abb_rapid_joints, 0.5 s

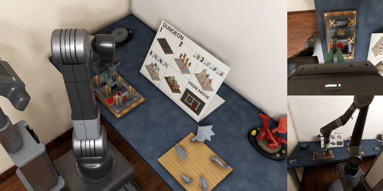R joints -50 16 108 5 51 -43, 327 246 156, 1 12 -99, 100 1 1, 10. Torso joints 416. Base. Camera -191 -606 1271, 40 47 -79, 75 -66 -1
MoveAbsJ [-50.4,15.6,108.1,5.1,50.5,-43.0], vmax, fine, tool0;
g_MoveTo 10.1;
Set_torso [416.2];
Set_base [0.0,0.0,0.0];

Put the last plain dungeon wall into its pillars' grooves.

MoveAbsJ [-55.7,21.6,105.1,5.8,46.6,-37.4], vmax, fine, tool0;
g_MoveTo 0.0;
Set_base [0.1,-0.1,0.0];
